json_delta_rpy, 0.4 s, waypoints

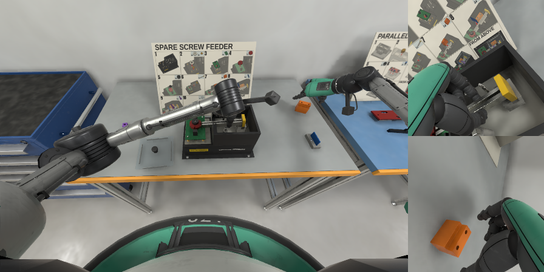R 624 -478 970, 47 -32 -82, 40 91 -12, 63, tips 15 -7 124, 15 100 126, 6 43 74, -10 40 66, -21 39 59. L 443 -89 1018, 1 -10 -99, -100 -1 -1, 4, tips 15 -33 124, 16 -59 126, 6 -44 68, -10 -40 60, -21 -40 54. Base. Head 0 52. Camera 86 0 1414, 60 0 -80, 0 -100 0

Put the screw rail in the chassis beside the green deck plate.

{"right": {"position": {"x": -0.1, "y": 0.2, "z": 0.1}, "thumb": {"thumb_x": 0.2, "thumb_y": 0.0, "thumb_z": 0.0}, "index": {"index_x": 0.1, "index_y": -0.5, "index_z": 0.0}, "middle": {"middle_x": 0.0, "middle_y": -0.1, "middle_z": 0.0}, "ring": {"ring_x": -0.1, "ring_y": -0.1, "ring_z": -0.5}, "little": {"little_x": -0.4, "little_y": -0.1, "little_z": -0.5}}, "left": {"position": {"x": 1.3, "y": 0.9, "z": 2.1}, "rotation": {"roll": 0.0, "pitch": 0.0, "yaw": 0.5}, "grip": 0.00, "thumb": {"thumb_x": 1.0, "thumb_y": -10.3, "thumb_z": -3.2}, "index": {"index_x": 2.2, "index_y": 11.6, "index_z": -4.3}, "middle": {"middle_x": 0.0, "middle_y": -0.1, "middle_z": -4.4}, "ring": {"ring_x": 0.0, "ring_y": -1.0, "ring_z": -3.0}, "little": {"little_x": 0.0, "little_y": -1.0, "little_z": -2.0}}, "base": {"forward": 0.0, "left": 0.1, "turn_left": 0.0}}
